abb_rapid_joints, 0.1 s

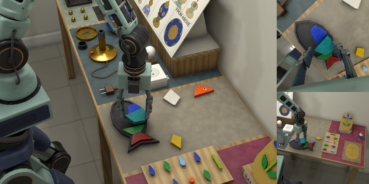R joints 0 25 -36 130 27 32 -113, 333 -190 58, 0 0 -100, 83 -56 0, 65. Torso joints 379. Camera -96 -925 959, 37 62 -69, 86 -52 0
MoveAbsJ [0.4,24.8,-35.6,130.5,27.3,32.0,-113.0], vmax, fine, tool0;
g_MoveTo 65.1;
Set_torso [378.8];

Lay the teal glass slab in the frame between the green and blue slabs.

MoveAbsJ [1.0,25.3,-34.9,130.7,28.0,31.3,-113.6], vmax, fine, tool0;
g_MoveTo 55.6;
